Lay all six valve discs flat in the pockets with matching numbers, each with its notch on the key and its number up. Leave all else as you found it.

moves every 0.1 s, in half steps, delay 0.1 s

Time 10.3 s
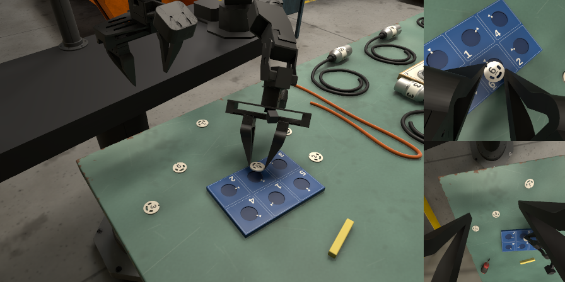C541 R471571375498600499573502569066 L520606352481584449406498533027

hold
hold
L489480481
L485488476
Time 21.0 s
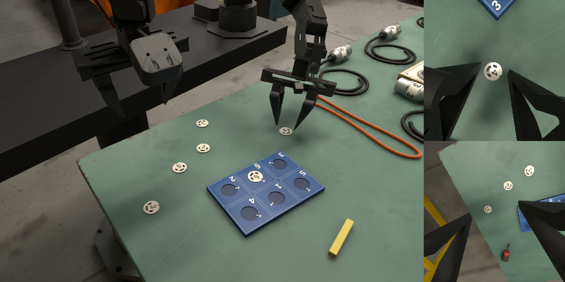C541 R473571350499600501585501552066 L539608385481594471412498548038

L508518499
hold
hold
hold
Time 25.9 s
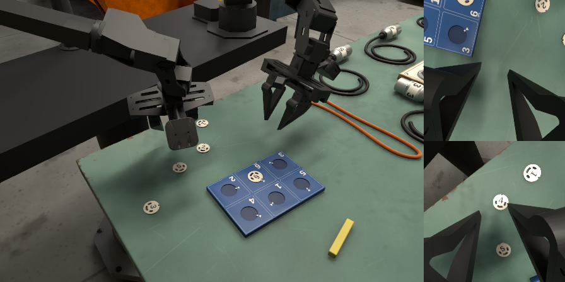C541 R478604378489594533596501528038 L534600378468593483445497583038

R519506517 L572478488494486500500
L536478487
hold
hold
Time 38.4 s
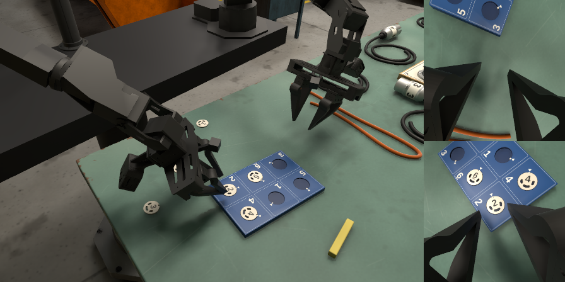C541 R501605343554584507519496402038 L545600378469593480439497579038

R370460463493504524500
R363470461494504525500
R377482465495506521500
R403494470495506517500
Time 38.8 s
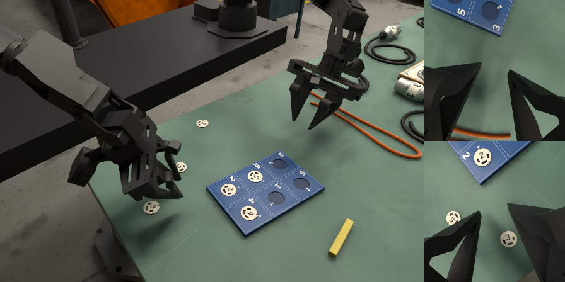C541 R481605339540591504518496402038 L545600378469593480439497579038

R446502479498506507500
R484506484501506502500
R507496489
hold
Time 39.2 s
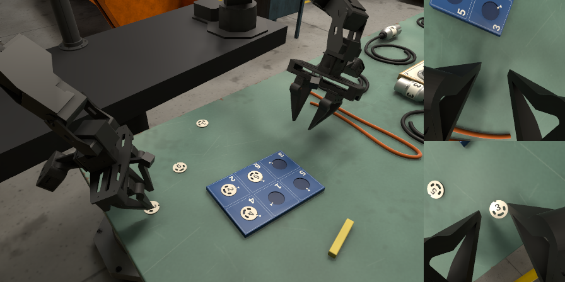C541 R471608336534594503516497401038 L545600378469593480439497579038

hold
hold
R517494488
R520502485
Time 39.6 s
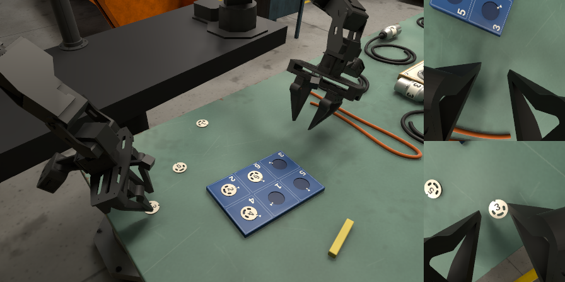C541 R471609336533594503516497401038 L545600378469593480439497579038

R521502482
hold
hold
hold
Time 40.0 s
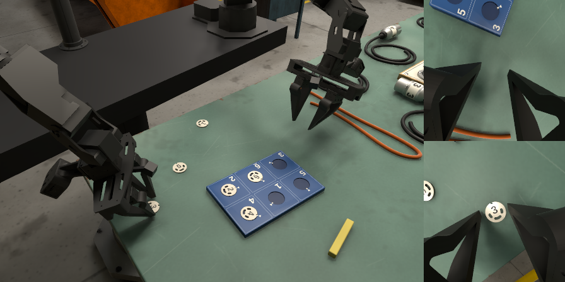C541 R471611335533594503515498401038 L545600378469593480439497579038

hold
R516486490
R516486492498502494486
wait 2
R513486495498500494493
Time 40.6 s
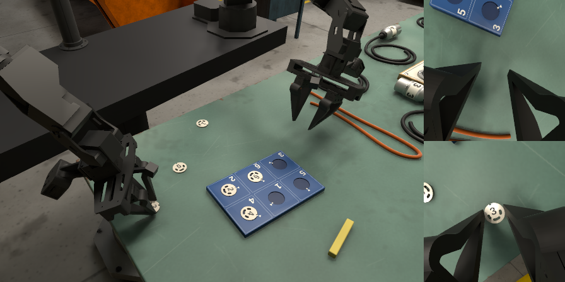C541 R472611335533594503515498401027 L545600378469593480439497579038

hold
hold
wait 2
R515458501495492493500
R520436510493480492500
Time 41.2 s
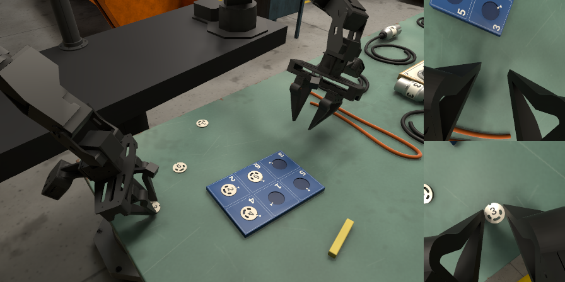C541 R472611335534594502515497401027 L545600378469593480439497579038

R525430529490460495500
R536430553489440498500
R544442590490422501500
R551452622495410504500
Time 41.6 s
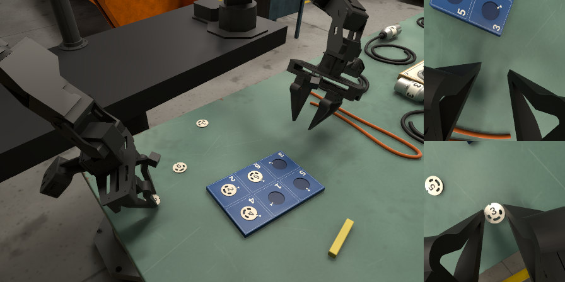C541 R472608337531595505531495405027 L545600378469593480439497579038

R556468641500404506500
R557478652505402507500
R557482652508402506500
R556484648509404501500
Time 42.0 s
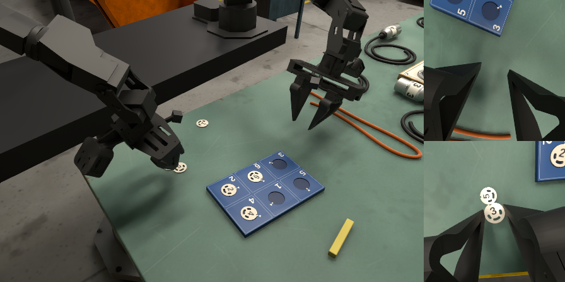C541 R479604356520597516574496433027 L545600378469593480439497579038

R548496631509410497500
R540506609511422494500
R527518571509446495500
R517522536
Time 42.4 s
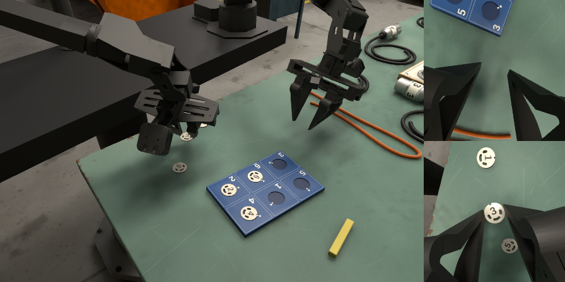C541 R485606377506596528597500477027 L545600378469593480439497579038

R511516513
R511508502501496496511
hold
hold
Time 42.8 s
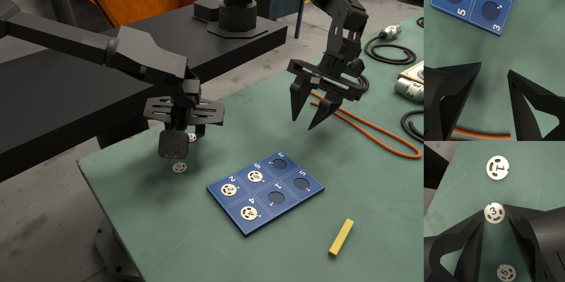C541 R486612381502595531599501490034 L545600378469593480439497579038

R513494500500500494500
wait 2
R517466507501500491500
R524442513502502489500
R530434532508508487500
R537436553516512484500
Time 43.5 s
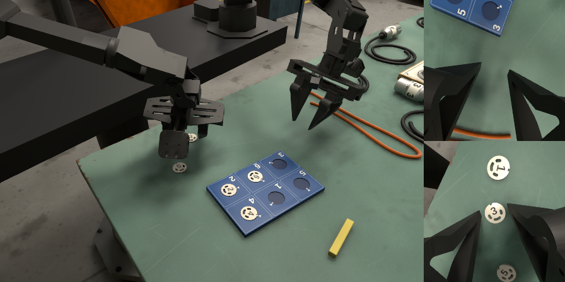C541 R486612381502595531599501490038 L545600378469593480439497579038

R541452575522516484500
R542472583523516486500
R536482568517512488500
R527492546512508492500
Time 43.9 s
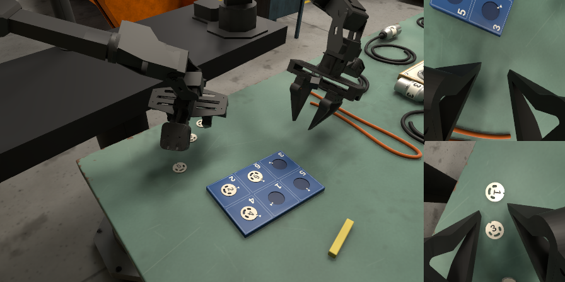C541 R490609388508592538598499482038 L545600378469593480439497579038

R521488524506504494500
hold
hold
hold
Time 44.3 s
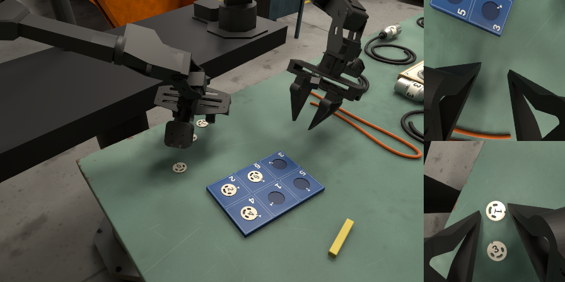C541 R491611393510590541598498479038 L545600378469593480439497579038

R513482508
R514488510
R514488510
hold
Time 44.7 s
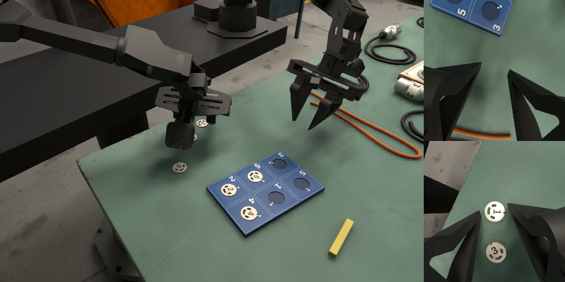C541 R492612393510590541598499479038 L545600378469593480439497579038

R514480510
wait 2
R512480511
R513482512502500495486
hold
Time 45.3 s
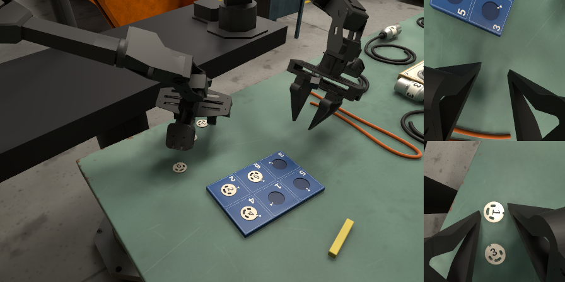C541 R492612394511590541598498479035 L545600378469593480439497579038

hold
R512482509500500494493
hold
hold
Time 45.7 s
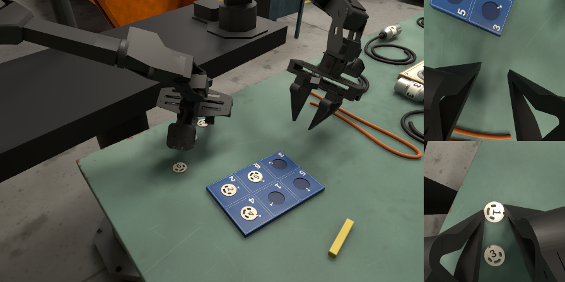C541 R492612394511590542598498478027 L545600378469593480439497579038

R509482507501500496500
hold
R507482508
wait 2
R514438504497488486500
R518400498496472476500
R525376487488446460500
R536362475483426445500
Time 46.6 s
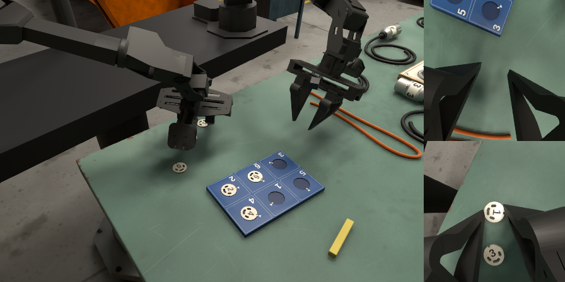C541 R492612394510591541599497483027 L545600378469593480439497579038

R545384459475412435500
R550412442468406433500
R552432435462402433500
R553440433457400432500
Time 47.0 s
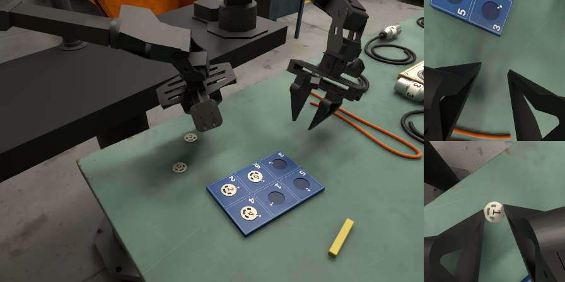C541 R495601390515592537591472531027 L545600378469593480439497579038

R552440435453400434500
R550440436450398437500
R548442437447396440500
R543448436443396446500
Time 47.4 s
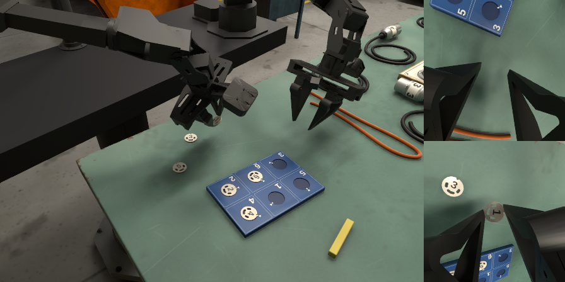C541 R501601381525593527546464581027 L545600378469593480439497579038

R543460434440396451500
R542466432437396454500
R542472432433396460500
R544476432430396463500
